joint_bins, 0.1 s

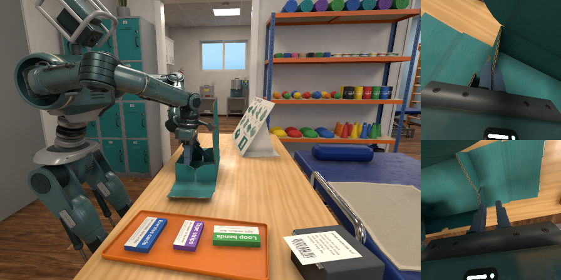R joints 97 31 -112 88 -80 74 -126, 491 -153 99, -6 1 -100, -2 -100 0, 20. L joints 90 17 -126 99 39 -70 121, 528 97 34, 65 17 -74, 26 -97 0, 2. Torso joints 398. Base. Camera 656 -975 386, -10 96 -25, 100 10 -1

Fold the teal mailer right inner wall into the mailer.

131 140 125 133 122 123 122 29 128 128 128 128 128 128 128 8 128 128 128 128
